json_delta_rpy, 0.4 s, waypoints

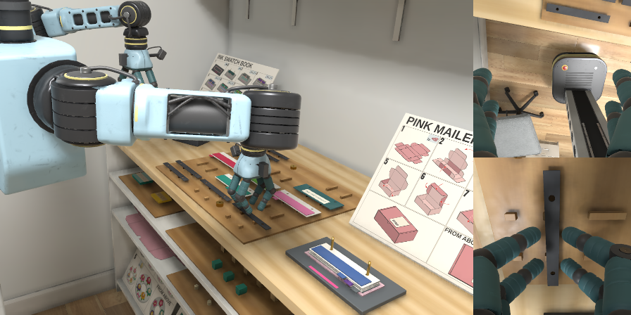R 486 -170 44, 0 -1 -100, 99 -16 0, 19, tips 19 -18 130, 19 17 129, -19 17 130, -19 -17 130. L 416 223 237, 0 0 -100, 0 -100 0, 112, tips 19 66 131, 19 -66 131, -19 -66 131, -19 66 131. Base. Camera -190 -854 538, 63 69 -36, 75 -66 4

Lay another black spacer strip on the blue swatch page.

{"right": {"position": {"x": -1.0, "y": -1.1, "z": -22.2}, "rotation": {"roll": 0.1, "pitch": -0.1, "yaw": 0.0}, "grip": 0.21, "thumb": {"thumb_x": 0.0, "thumb_y": -2.0, "thumb_z": 1.0}, "index": {"index_x": 0.0, "index_y": 3.0, "index_z": 2.2}, "middle": {"middle_x": 0.0, "middle_y": 4.0, "middle_z": 1.0}, "ring": {"ring_x": 0.0, "ring_y": -4.0, "ring_z": 1.0}}, "left": {"position": {"x": 0.1, "y": 0.1, "z": -0.1}, "rotation": {"roll": 0.0, "pitch": 0.1, "yaw": 0.0}}}
